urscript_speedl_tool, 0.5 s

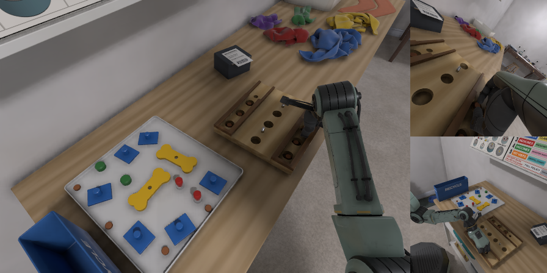R 318 549 465, 0 100 0, 56 0 83, 3, tips 22 39 129, 24 69 131, 8 53 83, -13 50 74. Base. Camera 573, -2 78 63, 100 3 0

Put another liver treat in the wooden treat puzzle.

speedl(in_tool([0.000, 0.000, 0.000, 0.00, 0.00, 0.00]), a=5)
rq_move(226)
set_thumb([0.000, -0.011, 0.001])
set_index([-0.002, 0.018, 0.000])
set_middle([0.000, -0.002, 0.008])
set_ring([0.000, -0.001, 0.008])
set_base([0.000, 0.000, 0.000])
